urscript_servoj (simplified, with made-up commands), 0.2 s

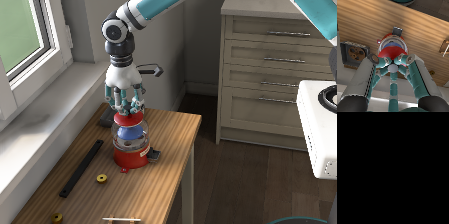R joints 2 35 88 0 56 -46, 656 -18 186, 0 0 -100, 72 69 0, 23, tips 0 -19 146, 18 -7 145, 13 14 145, -9 17 145, -18 -4 146. Torso joints 654. Base. Camera 384 862 801, 14 -81 -57, -99 -14 -4
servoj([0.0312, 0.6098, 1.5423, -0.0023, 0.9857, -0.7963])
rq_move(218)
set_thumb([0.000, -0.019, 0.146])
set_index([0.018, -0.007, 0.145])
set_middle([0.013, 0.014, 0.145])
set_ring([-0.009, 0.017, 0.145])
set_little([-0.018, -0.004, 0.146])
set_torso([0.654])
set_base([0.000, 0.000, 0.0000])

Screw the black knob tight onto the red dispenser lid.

servoj([0.0321, 0.6060, 1.5459, 0.0032, 0.9864, -0.5423])
rq_move(243)
set_thumb([0.000, 0.005, 0.130])
set_index([-0.012, 0.003, 0.123])
set_middle([-0.009, -0.011, 0.122])
set_ring([0.005, -0.012, 0.122])
set_little([0.014, 0.003, 0.122])
set_base([0.000, 0.000, 0.0001])
